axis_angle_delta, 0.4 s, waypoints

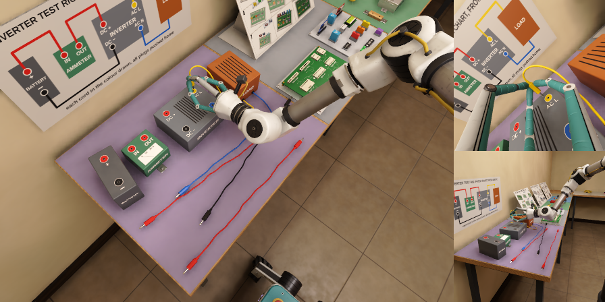R 729 -307 133, 98 -8 -19, -21 -26 -94, 8, tips 0 -8 198, 15 9 199, -5 4 198. Base. Camera 267 91 819, 28 -37 -88, -76 -65 3

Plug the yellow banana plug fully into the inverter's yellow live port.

position: 0.4 -0.1 -0.6; rotation: 0.52 0.47 0.71 0.1; gripper: 0.0; thumb: 0.1 0.5 -0.2; index: -1.7 -1.0 -0.7; middle: 0.8 0.1 -0.3
base: 0.0 0.0 0.0
